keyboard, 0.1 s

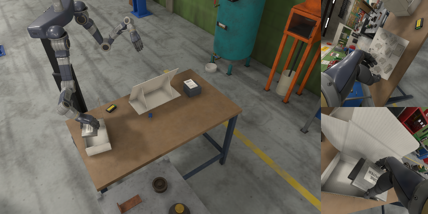R -526 1205 1079, 0 100 0, 99 0 15, 96, tips 15 -10 124, 21 101 125, 4 100 126, -13 100 122, -28 96 106. L -226 1039 1787, 33 94 -9, -14 14 98, 34, tips 15 -22 125, 21 -71 126, 4 -71 125, -13 -72 122, -27 -74 109. Base. Camera 2186, -3 69 72, 100 4 0

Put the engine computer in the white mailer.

R> d1 f17 w11 q3 x15
